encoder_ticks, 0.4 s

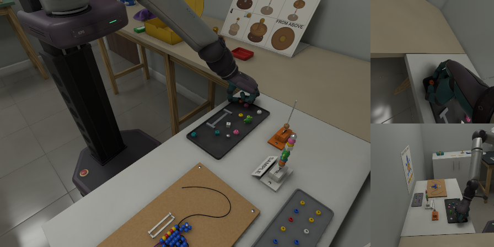R joints 10 76 40 87 -125 16 77, 599 231 3, 0 1 -100, 80 60 0, 12, tips 18 28 107, 17 66 107, 7 44 74, -10 40 66, -21 39 59. Torso joints 767. Camera 842 -355 477, -48 55 -68, 78 63 -4
2162,2918,2508,3033,624,2230,2923,12,18,28,107,17,66,107,7,44,74,-10,40,66,-21,39,59,767

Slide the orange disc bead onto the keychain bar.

2162,2922,2505,3032,623,2231,2922,4,18,33,107,19,60,108,7,44,74,-10,40,66,-21,39,59,767
